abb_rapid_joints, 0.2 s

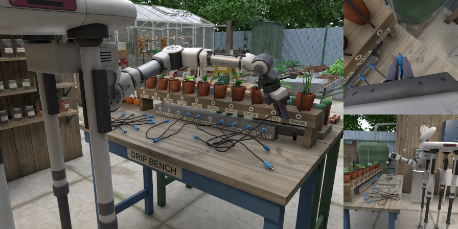R joints -3 109 97 86 -87 -65 -51, 759 -431 162, 39 -28 -88, -59 -81 0, 13. Torso joints 607. Base. Camera -272 -782 438, 71 65 -26, 67 -74 -1
MoveAbsJ [-2.8,108.7,96.9,86.1,-86.9,-65.4,-51.2], vmax, fine, tool0;
g_MoveTo 13.2;
Set_torso [606.9];
Set_base [0.0,0.0,0.0];

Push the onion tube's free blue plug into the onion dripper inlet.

MoveAbsJ [4.1,108.8,99.6,79.8,-82.2,-72.9,-71.2], vmax, fine, tool0;
g_MoveTo 0.5;
